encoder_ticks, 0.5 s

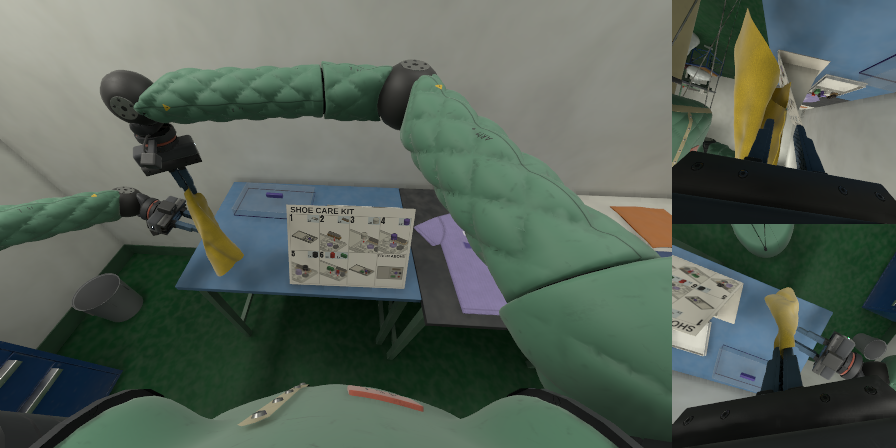R joints 95 -7 -89 91 -85 90 -113, 578 372 408, 0 0 -100, -52 85 0, 2. L joints 87 81 -113 105 -22 63 72, 600 422 246, -9 -92 -38, 99 -10 0, 28. Torso joints 816. Base. Head 0 48. Camera 141 10 773, 66 -1 -75, 0 -100 1
3132,1966,1038,3079,1078,3071,757,2,3042,2969,763,3245,1802,2765,2872,28,816,0,0,2048,2047,2595

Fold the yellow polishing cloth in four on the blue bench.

3133,1965,1039,3080,1079,3072,758,0,3029,2959,762,3265,1804,2730,2871,28,816,0,0,2048,2047,2594
